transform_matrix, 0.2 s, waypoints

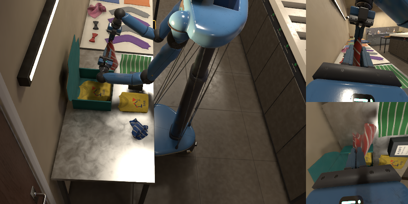R 550 -73 282, 22 15 -96, -95 -20 -25, 6. L 536 27 272, 15 -97 20, -95 -20 -25, 24. Base. Camera 53 1448 1653, 4 -62 -79, -96 -23 13
right matrix: 0.230 -0.948 0.218 0.550 -0.968 -0.200 0.151 -0.073 -0.099 -0.246 -0.964 0.282; gripper: 0.006
left matrix: -0.279 -0.949 0.149 0.536 0.154 -0.197 -0.968 0.027 0.948 -0.247 0.201 0.272; gripper: 0.024
base: 0.000 0.000 0.000

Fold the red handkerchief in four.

right matrix: 0.230 -0.949 0.214 0.550 -0.968 -0.200 0.152 -0.074 -0.101 -0.242 -0.965 0.282; gripper: 0.003
left matrix: -0.271 -0.951 0.152 0.535 0.151 -0.198 -0.968 0.026 0.951 -0.239 0.198 0.272
